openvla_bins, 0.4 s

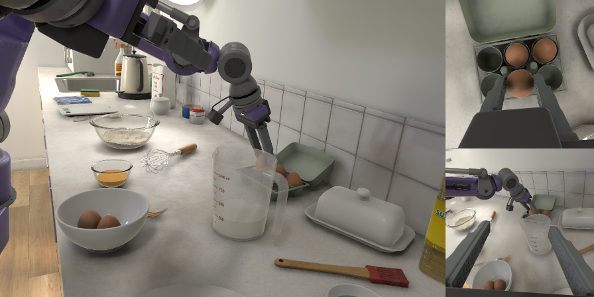R -60 -111 365, 29 0 96, 84 49 -25, 80. L 99 19 836, 32 81 50, 50 30 -81, 38. Camera 359, 6 -95 -31

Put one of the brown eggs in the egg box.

128 128 128 128 128 128 255 126 150 135 128 129 126 113
